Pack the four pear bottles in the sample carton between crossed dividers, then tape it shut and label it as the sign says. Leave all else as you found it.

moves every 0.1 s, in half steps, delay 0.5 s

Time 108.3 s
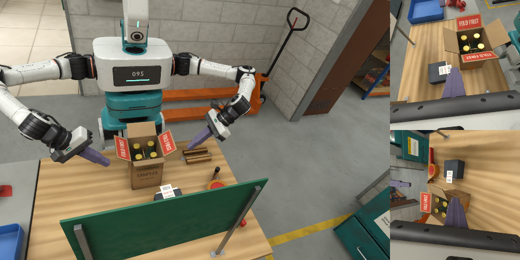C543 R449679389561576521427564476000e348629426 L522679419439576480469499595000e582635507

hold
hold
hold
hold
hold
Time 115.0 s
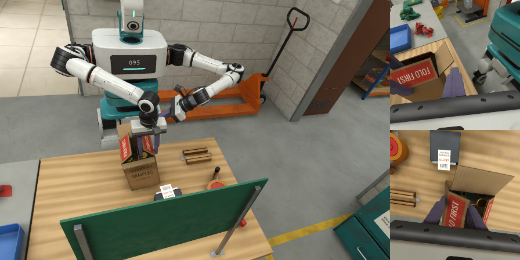C543 R483696415503600500405503468051e410611434 L480686451424564496494500600000e574642515

L513526457
L510532464
L507532475
L504528485498498499500
L502518494
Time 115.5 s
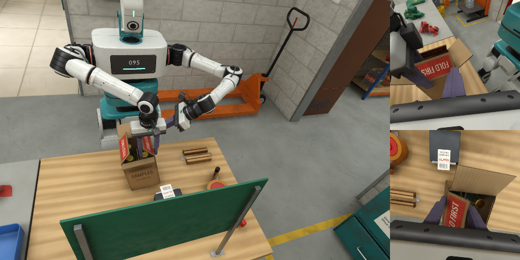C543 R483696415503600500405503469051e410612434 L485687437424564496495500600000e570643506

hold
hold
hold
hold
hold
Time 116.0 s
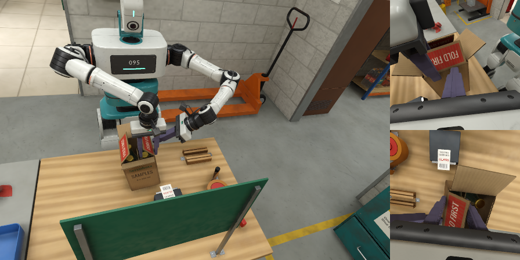C543 R483696415503600500405503468051e410612434 L487694431424564495494501600000e568647503

L497500498
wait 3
L518486509
L537472521
L544464528
L542460534
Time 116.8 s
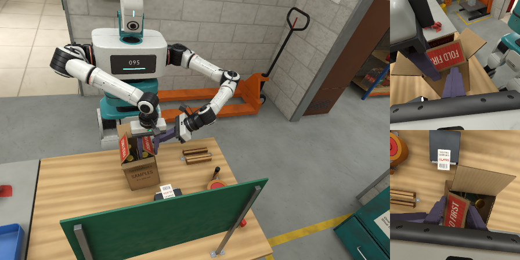C543 R483696415503600500405503468051e410612434 L486694431424565495494501600000e568647503

R500508500 L526460548
R509510502500500503503e508504503 L507460563e520478556
R513510503e519504505 L493462572
R513510503 L480466573
R515508504 L465476566
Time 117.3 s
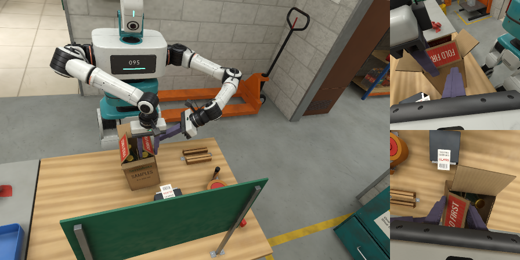C543 R483696415503600500405503468051e410612434 L494687436424565494494501600000e573644511

R512506504 L452486554
R510504503 L439498534
R509504502 L435508519
R512502501500498500503 L443514509
R512502501 L455512506
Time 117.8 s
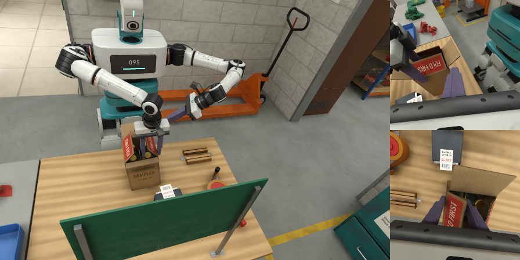C543 R487697416502600500405502469054e415613435 L493677454424565494493501600000e578640526

R510502503 L475506503
R509498502
R506480502
R502460501
R498446499
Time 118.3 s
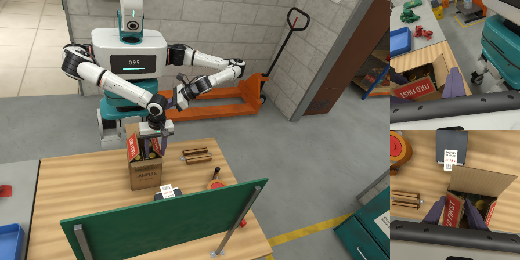C543 R491699417502600500405502468054e419615436 L478678461424565495494501600000e577640522

R498444499
R497442500
R491448498500500500511
R475464493
R457484487500500500519
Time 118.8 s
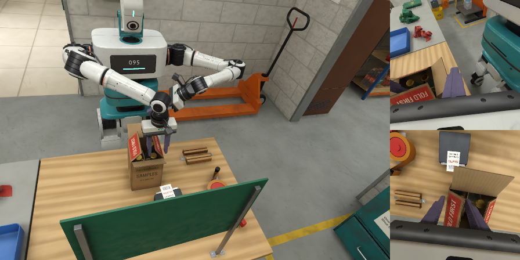C543 R492693418502600500405502468057e419612437 L476679462424565495494501600000e576640522

R453496486
R463500489
R479500494
hold
hold
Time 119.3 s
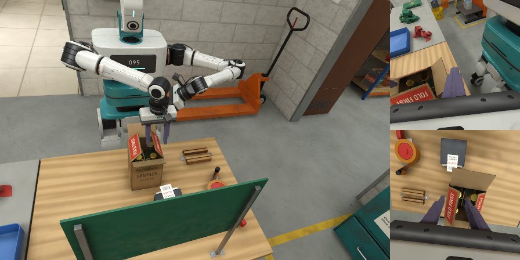C543 R488680417502600500405502468058e413606438 L476679462424565495494501600000e577640522

hold
R501518498500502500496 L501512498e500500500
R501538498500504500493 L503524500500502500500e500502500
R501548498 L504528498
R502546497500502500483 L504528498500502500500
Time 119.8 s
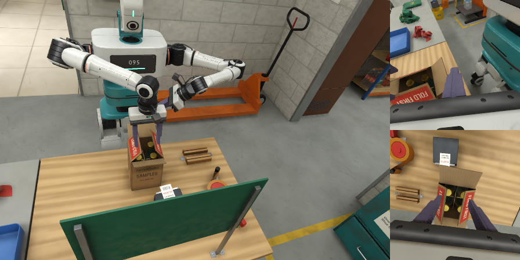C543 R481680415502600500405502468076e408605436 L476679462424565495494501600000e577640522

R501544498500502500500 L504528498
R501542498500502500495 L504528498500502500500
R500538500 L502526497
R498530499 L501524498
R497520500 L503514500
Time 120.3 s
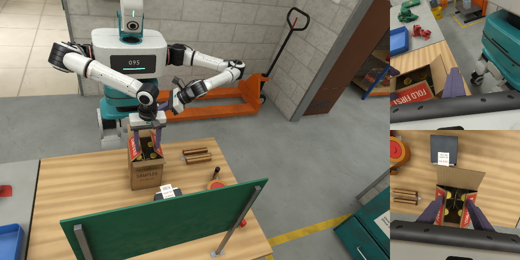C543 R482689414502600500405502470059e409609435 L477684461424565496495501600000e576641522

R500512500
R500508500
hold
L501500496
L506492482502502501500
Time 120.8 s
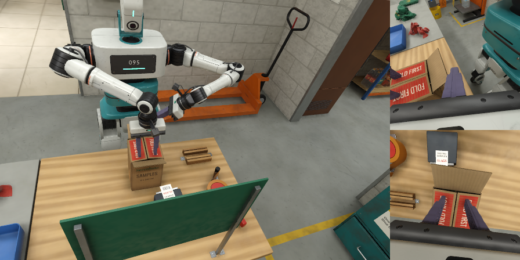C543 R482696414502600500404502471054e410612433 L477691461424565497496501600000e576644521

L511482466
L514480455
L518486443
L520492437
L515494441
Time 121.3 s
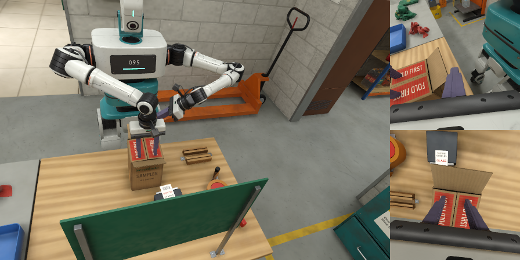C543 R482696414502600500404502471054e410612433 L478690459423564497497500600000e576644520

L516498447e485494463
L514502448500500500500
L514510448
L515518451
L514526455
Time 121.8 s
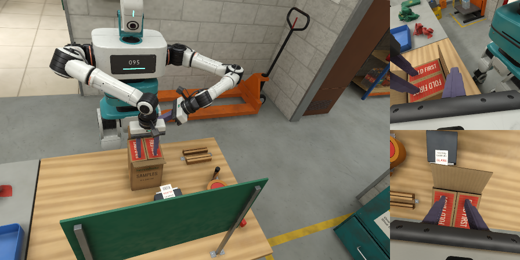C543 R482697414502600500404502471054e410612433 L482685447423564498497500600000e573643512

L512532461
L508532473
L505530484
L503520492
hold
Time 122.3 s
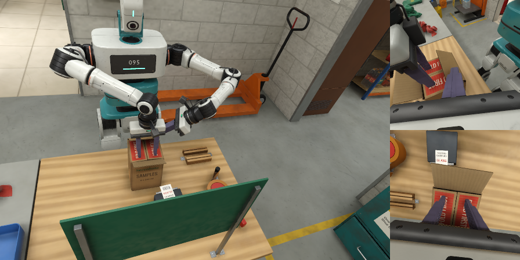C543 R482697414502600500404502471054e410612433 L486689435423564499498499600000e569645503

hold
hold
R498480496
R499456492500500500481
R498438483e500472513
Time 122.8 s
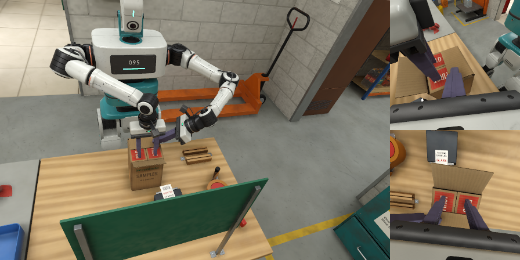C543 R482697414502600500404502471054e410612433 L487694431423564498497500600000e567648501

R498432473501500498462e497478510
R497440458504500488500e480494497
R498456443508500476485
R501476436512500464500
R508492433514500455497
R510498434515500454500
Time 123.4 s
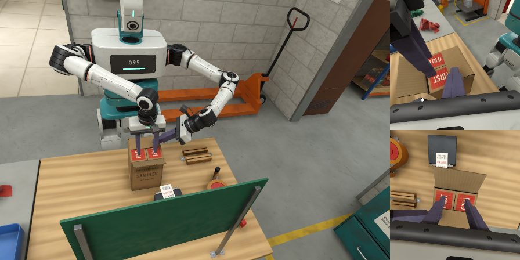C543 R481686411502600500404502471036e409608435 L487694431423564498497500600000e567647501

R507502438514500455495
R506518449511502463500
R505536461508502473500
R502550481504500485500
R499554502
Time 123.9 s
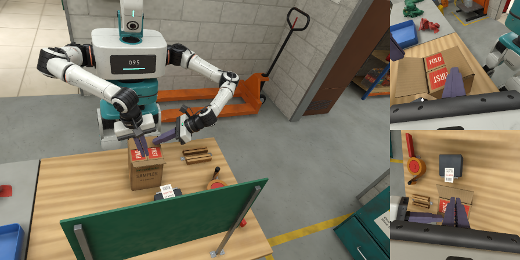C543 R482678395532594510410533472003e396617429 L487694431423564498497500600000e567648501

R494526528
R486496547
R482480554
R480488563
R482496567e456474512
